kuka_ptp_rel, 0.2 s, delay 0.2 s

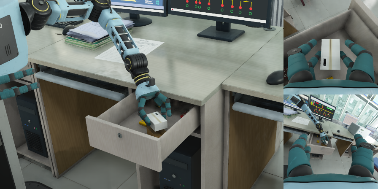R joints 2 49 5 131 121 -57 19, 388 -105 399, 18 98 -7, 92 -14 36, 112, tips 19 -66 131, 19 66 131, -19 66 131, -19 -66 131. L joints 46 81 -79 104 -98 16 -100, 502 335 87, 60 -35 -72, -50 -87 0, 68, tips 19 42 131, 19 -42 131, -19 -31 135, -19 30 135. Torso joints 588. Camera 1237 -691 841, -54 70 -46, 81 58 -7

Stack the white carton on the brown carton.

L: GRIP(67.9)
